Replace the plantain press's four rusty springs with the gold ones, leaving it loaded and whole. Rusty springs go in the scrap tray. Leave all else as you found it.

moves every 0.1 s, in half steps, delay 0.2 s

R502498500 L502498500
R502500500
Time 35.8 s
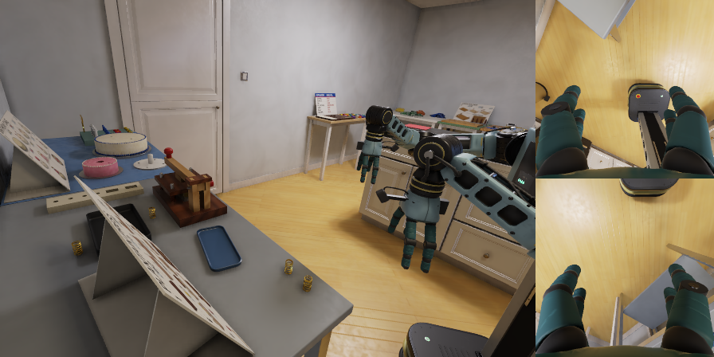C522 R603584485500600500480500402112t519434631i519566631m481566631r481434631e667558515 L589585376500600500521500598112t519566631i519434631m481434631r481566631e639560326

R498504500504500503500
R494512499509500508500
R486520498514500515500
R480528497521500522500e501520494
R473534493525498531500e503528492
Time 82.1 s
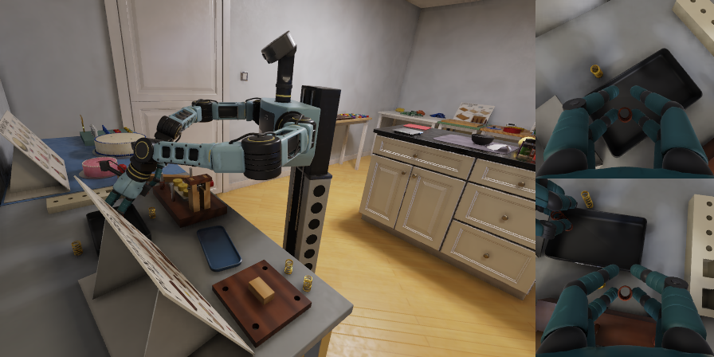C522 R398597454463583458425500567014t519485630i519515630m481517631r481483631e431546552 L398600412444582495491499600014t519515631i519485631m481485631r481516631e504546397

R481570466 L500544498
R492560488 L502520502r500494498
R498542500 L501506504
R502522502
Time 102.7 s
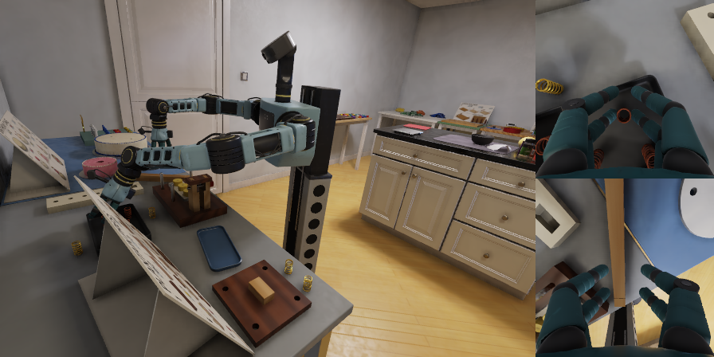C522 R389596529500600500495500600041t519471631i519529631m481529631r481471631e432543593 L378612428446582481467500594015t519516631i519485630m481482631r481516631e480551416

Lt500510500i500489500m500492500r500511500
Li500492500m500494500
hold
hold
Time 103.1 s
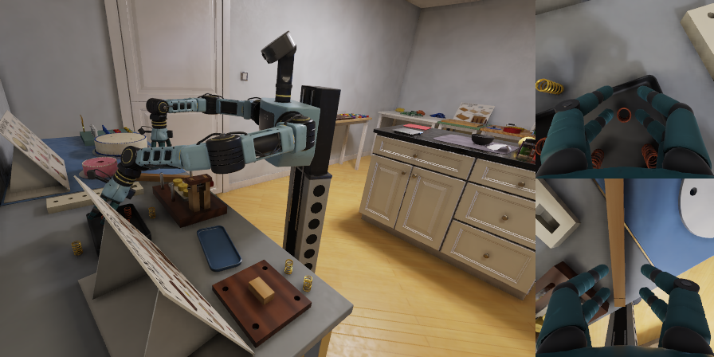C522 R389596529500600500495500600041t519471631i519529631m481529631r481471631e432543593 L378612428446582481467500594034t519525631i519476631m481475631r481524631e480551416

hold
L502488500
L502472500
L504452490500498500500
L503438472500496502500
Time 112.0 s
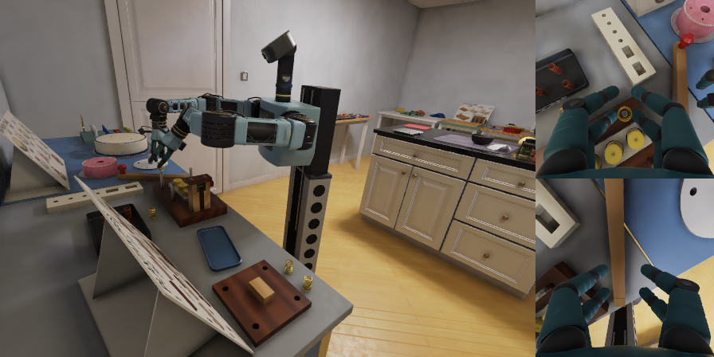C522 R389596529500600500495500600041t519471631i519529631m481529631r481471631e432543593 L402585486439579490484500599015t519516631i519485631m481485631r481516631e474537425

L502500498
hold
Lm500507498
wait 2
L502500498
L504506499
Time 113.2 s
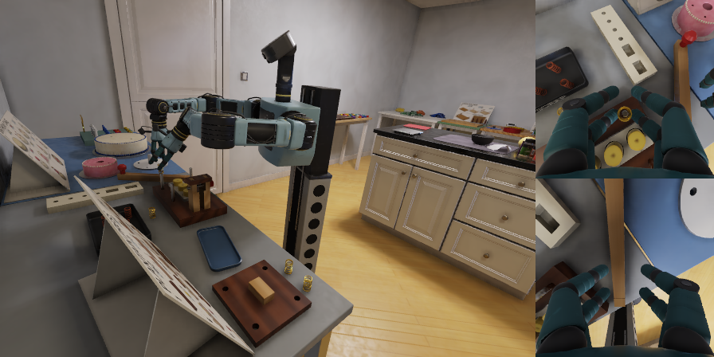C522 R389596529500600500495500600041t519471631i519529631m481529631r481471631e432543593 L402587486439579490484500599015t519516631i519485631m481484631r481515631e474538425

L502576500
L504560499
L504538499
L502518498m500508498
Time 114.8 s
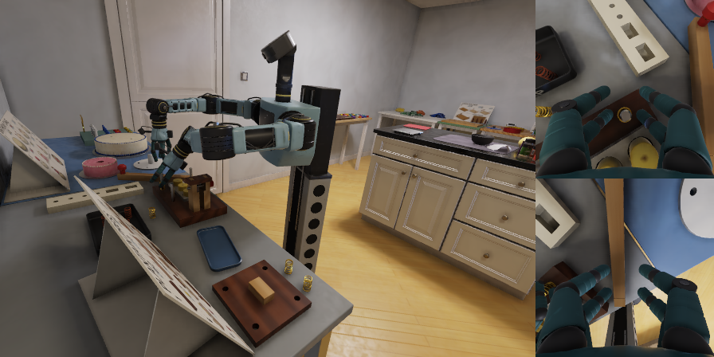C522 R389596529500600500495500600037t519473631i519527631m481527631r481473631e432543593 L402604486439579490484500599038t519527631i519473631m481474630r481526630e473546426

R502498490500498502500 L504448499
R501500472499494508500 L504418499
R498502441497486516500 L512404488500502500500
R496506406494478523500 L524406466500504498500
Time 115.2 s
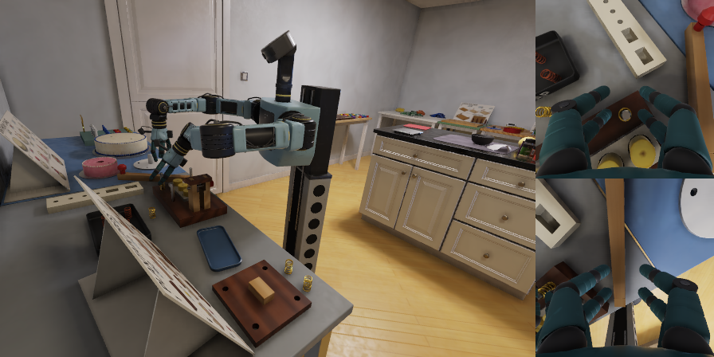C522 R389596528500600500495500600038t519473631i519527631m481527631r481473631e432543593 L402600486439579490484500599038t519527631i519473631m481473631r481527631e473545426

R492508379491472529500 L541424438501506496500
R491508364490468535500 L556442412501508496500
R492508359490466537500 L567458394499508496500
R490508356490466537500 L571468384499508494500
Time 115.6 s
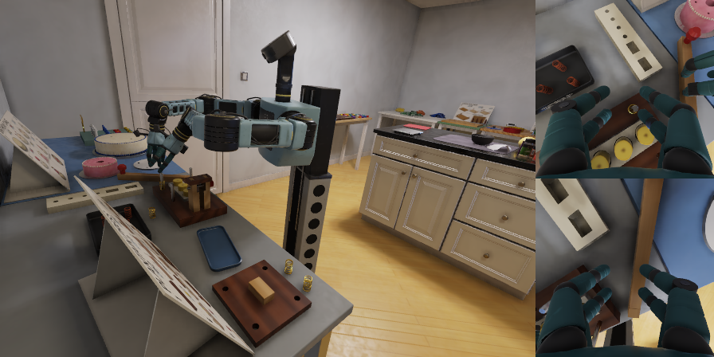C522 R387597511486599495480502598038t519473631i519527631m481527631r481473631e429543582 L407584478439579492487500599038t519527631i519473631m481473631r481527631e480537417

R492508359488466536500 L571476382499510494500
R489508360488466536500 L567482382499510494500
R491508375488468534500 L563492379499510494500e623502432
R493506399491474529500 L560500376499508492500
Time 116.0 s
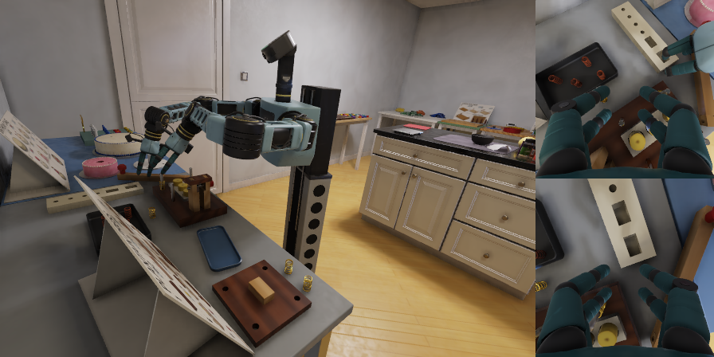C522 R385599490471595487464502593038t519473631i519527631m481527631r481473631e428544571 L417580461441580495492500600038t519527631i519473631m481473631r481527631e492536405

R497504433493482519500 L556506374499508492500
L556510374499510492500
R500500488 L556512374499510494500
L557514378499510494500
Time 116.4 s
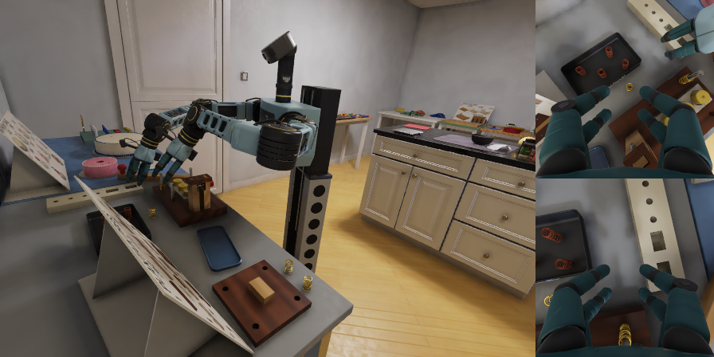C522 R384600474460589478451500587038t519473631i519527631m481527631r481473631e429546560 L426580441443582498497501600038t519527631i519473631m481473631r481527631e513538394

L564516387499508494500
L574520399499508494500
L587526418499508494500
L601530434499510494500
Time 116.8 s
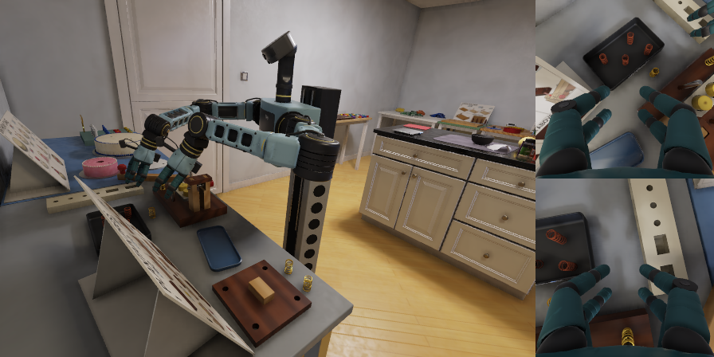C522 R384600473459588477450500587038t519473631i519527631m481527631r481473631e430546559 L436582421446584501503501600038t519527631i519473631m481473631r481527631e534541391

L612534450499510494500
L621538460499510494500
L625540467499510494500e622516557
L629542469499510494500e620516567
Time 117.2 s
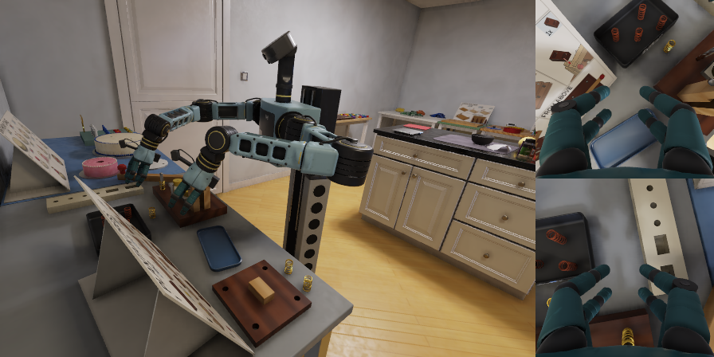C522 R384600473459588477450500587038t519473631i519527631m481527631r481473631e430546559 L452588410448586504508501600038t519527631i519473631m481473631r481527631e554544394

L628542473501510494500e612518578
L628542473501510492500
L614536475501508494500
L591530481501506494500
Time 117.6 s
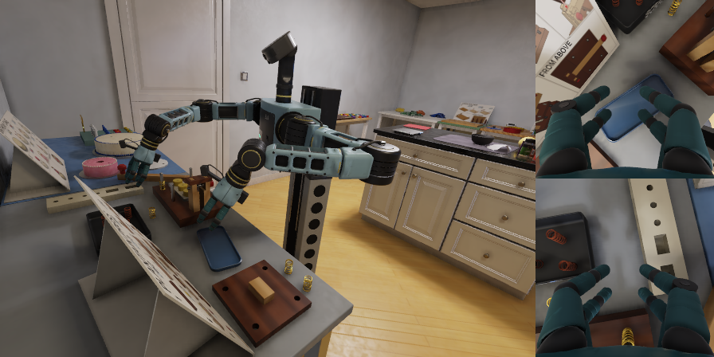C522 R384600473459588477450500587038t519473631i519527631m481527631r481473631e430546559 L473595404451587506514501599038t519527631i519473631m481473631r481527631e575547405

L561520488
hold
hold
L504500501498502498500
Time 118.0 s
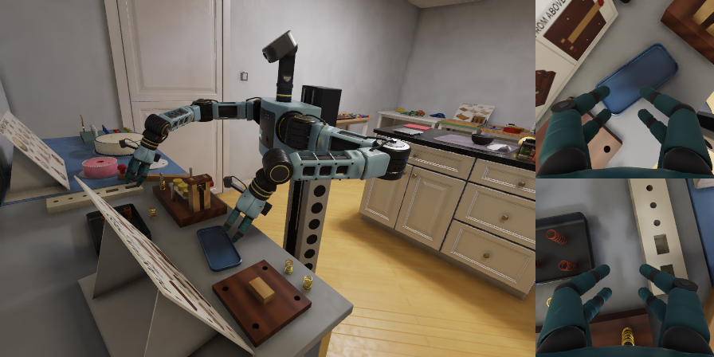C522 R384600473459588477450500587038t519473631i519527631m481527631r481473631e430546559 L487599401453588508517500599038t519527631i519473631m481473631r481527631e587547417

hold
hold
L502498502500500500500
hold
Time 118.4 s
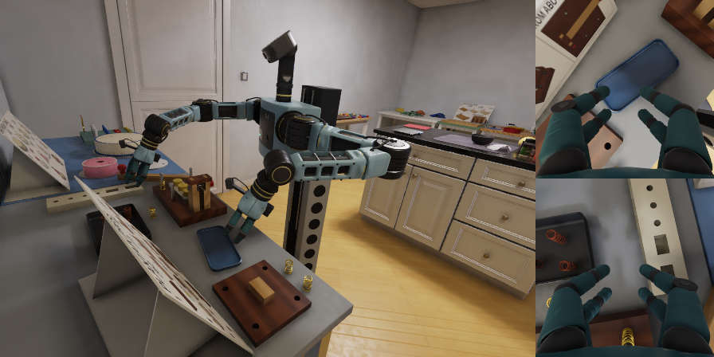C522 R384600473459588477450500587038t519473631i519527631m481527631r481473631e430546559 L488600401454588508518500598038t519527631i519473631m481473631r481527631e587547418

R501498504
hold
R499498504
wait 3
B499501501
B495505511
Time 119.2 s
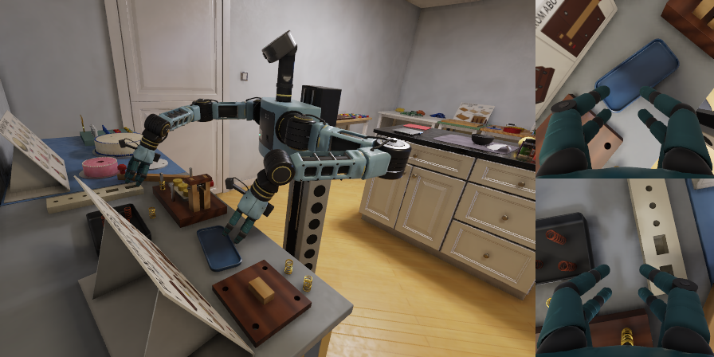C522 R383600473459588477450500587038t519473631i519527631m481527631r481473631e430546559 L488600401454588508518500598038t519527631i519473631m481473631r481527631e587547418

R504498503 B486512528
B478518544
L511500498 B474521550
B477519544
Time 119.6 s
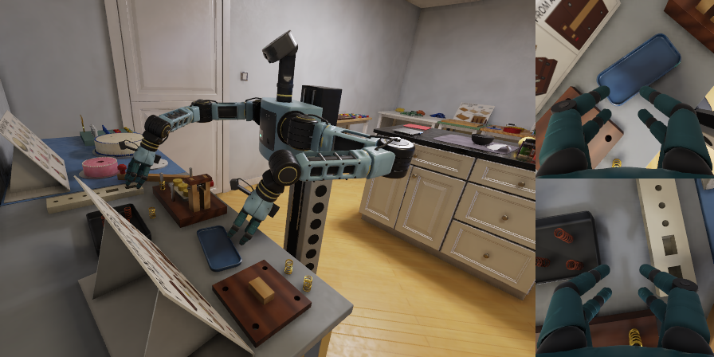C522 R389600464461589474446501584038t519473631i519527631m481527631r481473631e433546549 L498600397454589506513500599038t519527631i519473631m481473631r481527631e601547420

B486513529
hold
hold
hold
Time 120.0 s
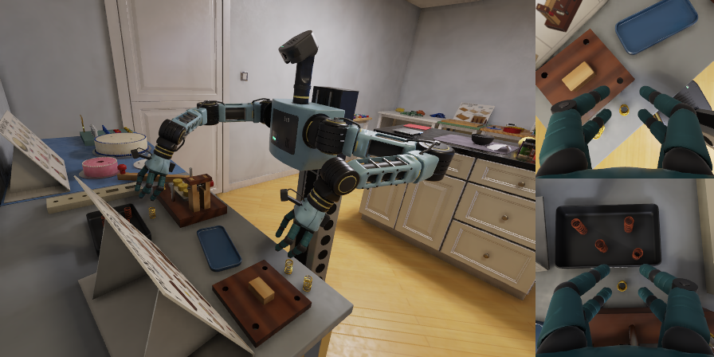C522 R409599445463588471437499578038t519473631i519527631m481527631r481473631e439546537 L523600390452588501502500600038t519527631i519473631m481473631r481527631e617547422

hold
R509494497500500502500
hold
hold
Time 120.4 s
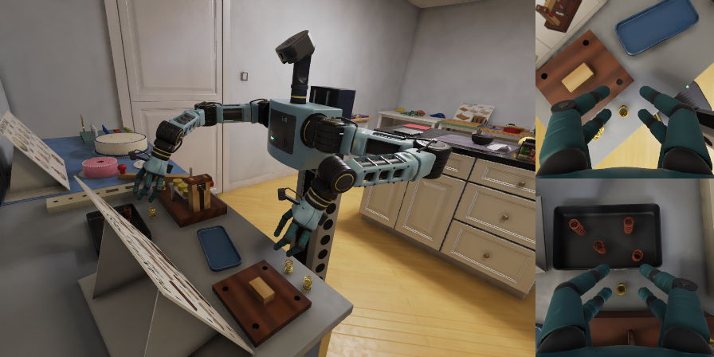C522 R406600445464588471437500578038t519473631i519527631m481527631r481473631e439546537 L521600391453589501502500600038t519527631i519473631m481473631r481527631e617547422

hold
hold
hold
R504498503
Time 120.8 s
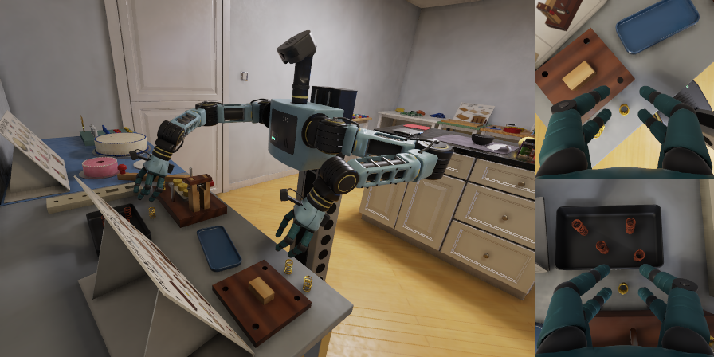C522 R407600445463588471437500578038t519473631i519527631m481527631r481473631e439546537 L522600390453588501502500600038t519527631i519473631m481473631r481527631e617547422

hold
hold
R504496503 L503496507
R506494503 L505496509500498500500
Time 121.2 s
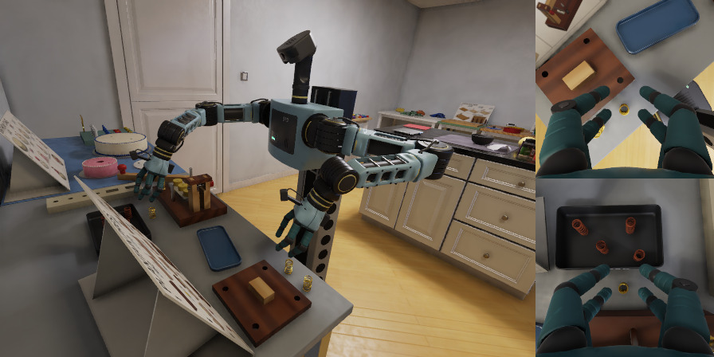C522 R407600445463588471437500578038t519473631i519527631m481527631r481473631e439546537 L522600390453588501502500600038t519527631i519473631m481473631r481527631e617547422

R506504503 L507506509
R503518505 L505518505
R501522504 L502520502
R502514502 L500512502
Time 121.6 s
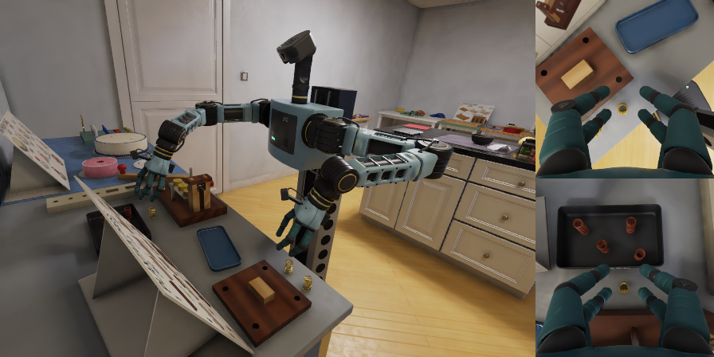C522 R408600445463588470437500578038t519473631i519527631m481527631r481473631e439546537 L523600391453588500501500600038t519527631i519473631m481473631r481527631e618547423

hold
R502500502500498500500
hold
hold
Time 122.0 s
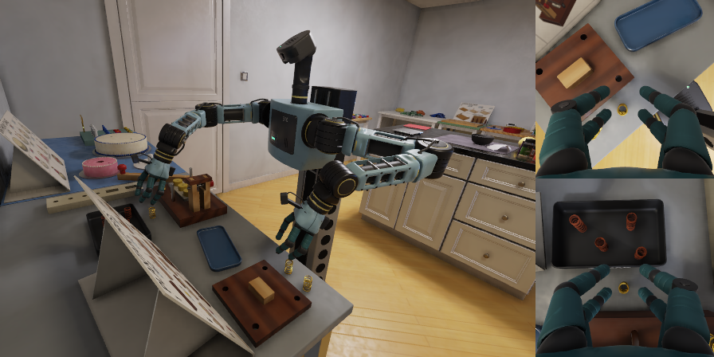C522 R408602445463588471437500578038t519473631i519527631m481527631r481473631e439547537 L522602391453588501501500600038t519527631i519473631m481473631r481527631e617547423

hold
hold
hold
L501498504
hold
L499498504
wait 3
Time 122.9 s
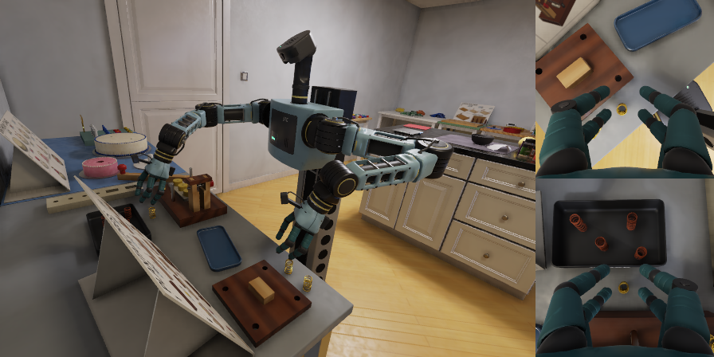C522 R408602445464588470437500577038t519473631i519527631m481527631r481473631e439547537 L522602391453588501501500600038t519527631i519473631m481473631r481527631e618546423

R502508502 L502508502
R502520502 L502520500
R502540500 L500540498
R502554498 L499554496e494502487
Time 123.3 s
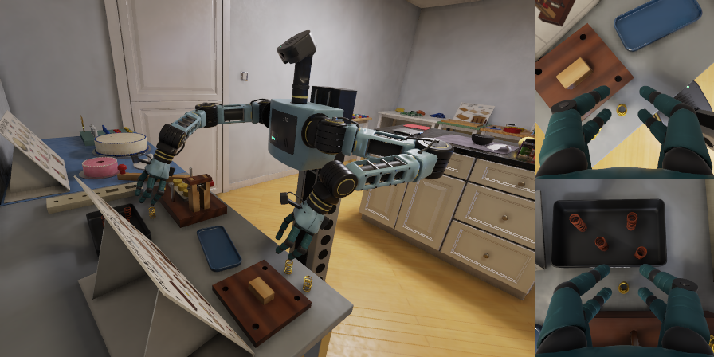C522 R408603445464588470437500577038t519473631i519527631m481527631r481473631e439547537 L522603391453588501501500600038t519527631i519473631m481473631r481527631e617546423

R502554498 L500554498e490508486
R502542500 L500542498e494506489
R502524502 L502524500
hold
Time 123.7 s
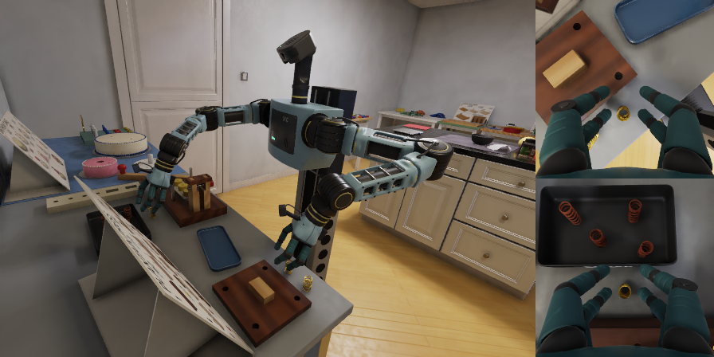C522 R408611444464588471437500577038t519473631i519527631m481527631r481473631e440551536 L522611390453588501501500600038t519527631i519473631m481473631r481527631e616547421

hold
hold
Rt500506500i500494500m500494500r500506500 Lt500494500i500505500m500505500r500494500
Rt500503500i500498500m500498500r500503500 Lt500488500i500511500m500511500r500488500
Ri500497499m500497499r500503499 Li500511500
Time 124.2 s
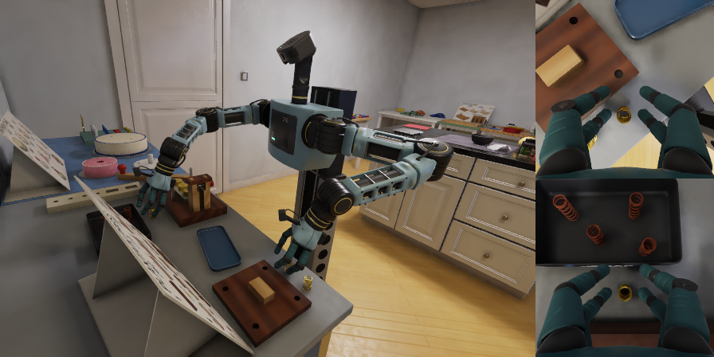C522 R408613444464588470437500577038t519473631i519527631m481527631r481473631e440552536 L522613390453588501501500600038t519527631i519473631m481473631r481527631e616547421

Rt500505500i500495500m500495500r500505500 Lt500499500i500503500m500503500r500497500
Rr500505500 Lt500498500i500503500m500503500r500497500
Rt500505500
Rt500504500i500496500m500496500r500505500
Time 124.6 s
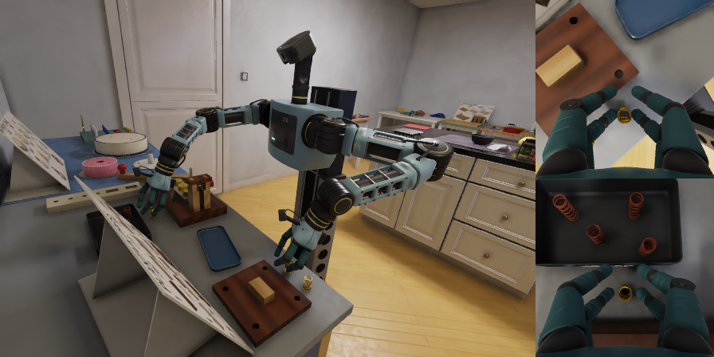C522 R408613444464588470437500577029t519477631i519523631m481523631r481478631e440552536 L522613390453588501501500600018t519517631i519482631m481482631r481517631e616547421

Rt500503500i500495500m500495500 Lt500498499r500498499
Ri500498499m500498499r500503499 Lr500498499
Ri500498500m500497500r500501500
Rt500501499m500498499r500503499
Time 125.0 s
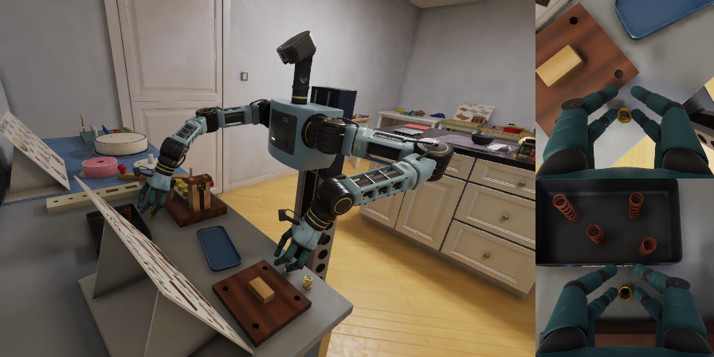C522 R408613444464588470437500577018t519484631i519518631m481518631r481483631e440552536 L522613390453588501501500600015t519515631i519484631m481483631r481517631e616547421

R500488502i500499500 L500488502
R500474502 L500474502
R500450502 L500450502m500502499
R502434502 L502434502
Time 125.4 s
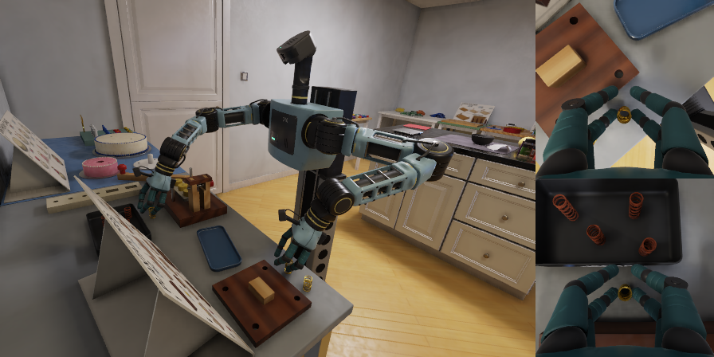C522 R408613444464588470437500577015t519485630i519516631m481517631r481484631e440552536 L522613390453588501501500600014t519514630i519484631m481483631r481516631e616547421

R501434504 L502434502
R501448504 L501448504
R502468502 L501468504
hold
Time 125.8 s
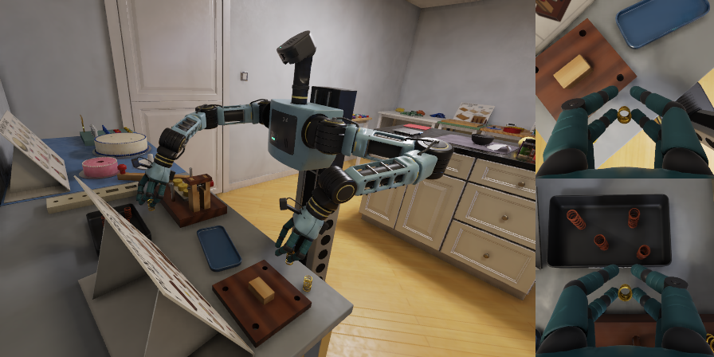C522 R408604444463588470437500577014t519485630i519516631m481517631r481484631e439548537 L522604390453588500501500600014t519514630i519484631m481483631r481517631e617546422

hold
hold
hold
R505490517500496500500 L483488505e491510484
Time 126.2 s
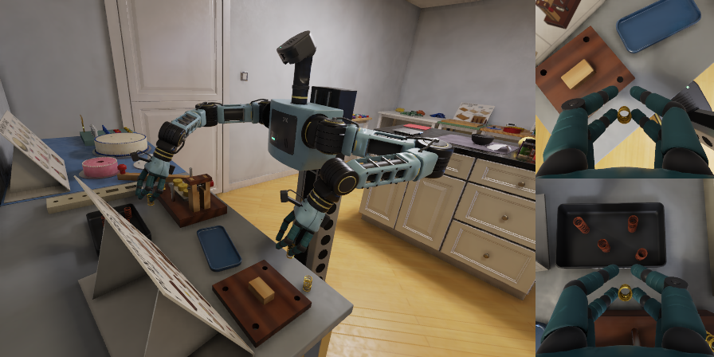C522 R408601444464588470437500577014t519485630i519516631m481517631r481484631e439546537 L522600390453588501501500600014t519514630i519484631m481483631r481517631e617546423

R510480534500490500500 L464474510500498502500e483506471
R518464562500480500500 L432454517500496500500e460502438
R526452586500470498500 L407438523500492500500
R533442603500464498500 L388426527500490500500
R536438612500460498500 L381420528498490502500
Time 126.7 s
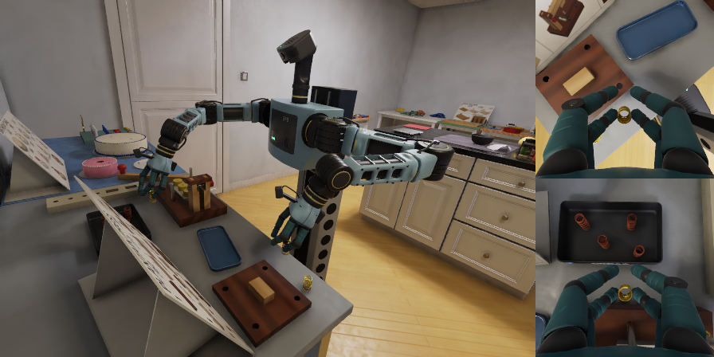C522 R409598448465588469433500574014t519485630i519516631m481517630r481484631e437545542 L517597391453588500500500600014t519514630i519484631m481483631r481517631e615547419

R539440614500458498500 L379418530500490502500
R539444618500458498500 L379418530500490502500
R540452621500458498500 L381420532500490502500
R542462623500458498500 L384424539500490502500
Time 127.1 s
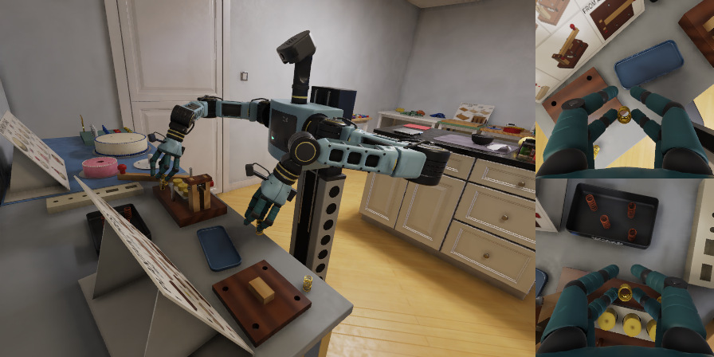C522 R415589465472588462419500559014t519485630i519516631m481517630r481484631e435542563 L499585395454589498495500600014t519514630i519484631m481483631r481517631e600545402

R543468625502458498500 L392430552498490502500
R541476625502458498500 L401438568498490502500
R538490612502464498500 L414448589498490502500e372462478
R531508593500470498500 L423458606500490502500e374462489
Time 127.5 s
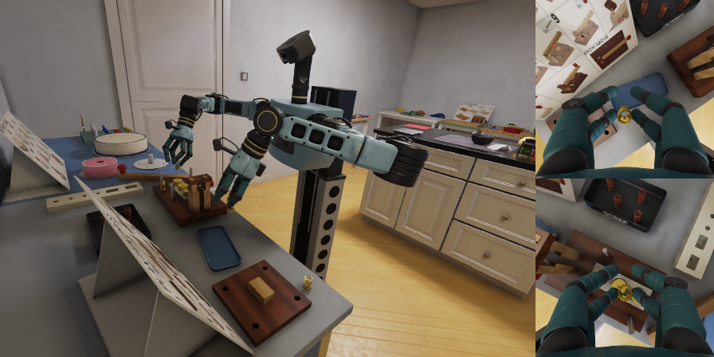C522 R421581484482588456408500538014t519485630i519516631m481517630r481484631e439541585 L479573400454589495489500599014t519514630i519484631m481483631r481517631e578541390

R522524561500480498500 L431466620500490502500e372458500
R512532535500488498500 L434472625500490502500
R506528515 L434482625500490502500
L430490622500490502500
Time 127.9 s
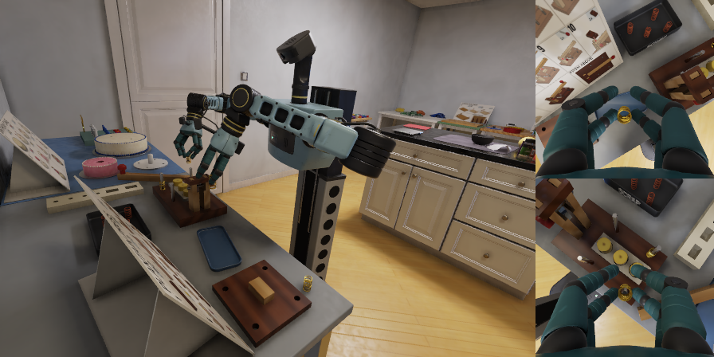C522 R427582501490588453402500520014t519485630i519516631m481517630r481484631e448542602 L464565419454588491482500598014t519514630i519484631m481483631r481517631e551533388

L422504614502490502500
L415518605502492502500
L406534596502492502500
L400546586500492502500e384498573
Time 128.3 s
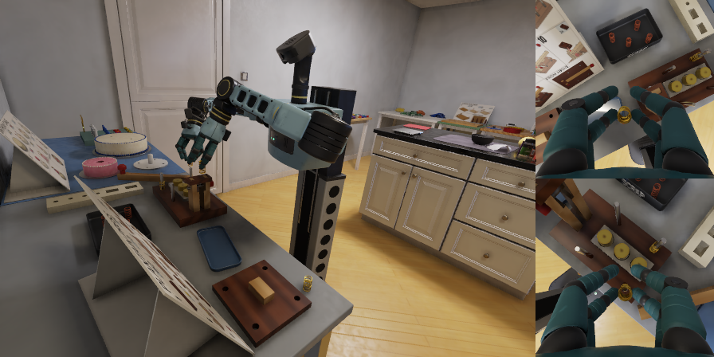C522 R427585502491588453402500519014t519485630i519516631m481517630r481484631e449543602 L453563436455588489477501597014t519514630i519484631m481483631r481517631e534529392

L395554581500490502500
L395556579500490502500
L403562571502492502500
L417564561502494502500
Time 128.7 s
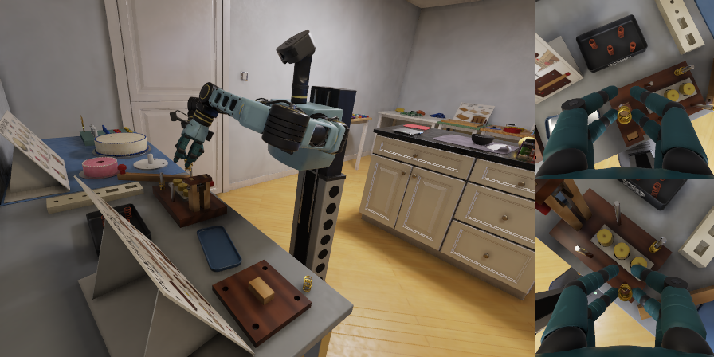C522 R427585502491588454402501519014t519485630i519516631m481517630r481484631e449543602 L434571452456589486471501596014t519514630i519484631m481483631r481517631e510529407

L442564541
L470556521499498504500
L489540506
hold
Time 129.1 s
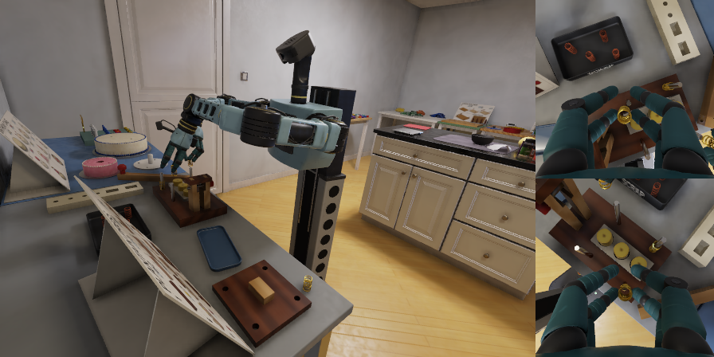C522 R427585502492588454402501519014t519485630i519516631m481517630r481484631e449543602 L422580462457589485468500595014t519514630i519484631m481483631r481517631e501532417

hold
hold
hold
hold
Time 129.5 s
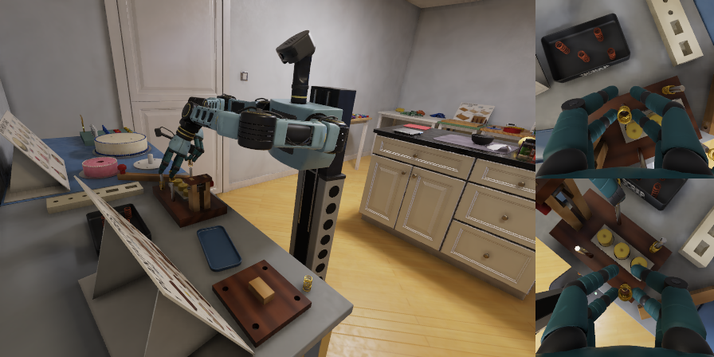C522 R427585502492588453402501519014t519485630i519516631m481517630r481484631e449543602 L420585463456588484467501595014t519514630i519484631m481483631r481517631e500535418

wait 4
R504498499
R505498497 L505500497
hold
hold
hold
